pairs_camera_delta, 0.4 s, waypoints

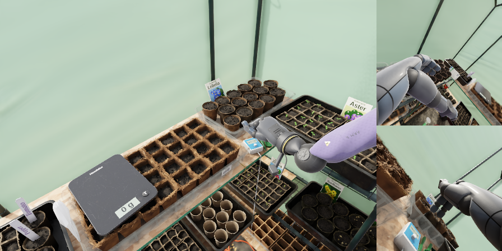R 213 19 744, -11 8 99, -52 -85 1, 0, tips 44 84 67, 26 41 107, 7 41 107. L 33 394 -21, -14 -28 95, 95 -30 6, 83, tips 17 11 104, 26 -92 107, 7 -92 107. Camera 594, -9 -78 -62

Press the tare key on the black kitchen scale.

R: position x=-77 y=-3 z=-58 rotation rx=-0.8 ry=-7.1 rz=-5.0 thumb thumb_x=+0 thumb_y=+0 thumb_z=+0 index index_x=+0 index_y=+0 index_z=+0 middle middle_x=+0 middle_y=+0 middle_z=+0 | L: position x=+0 y=+0 z=+0 rotation rx=+0.1 ry=+0.0 rz=+0.0
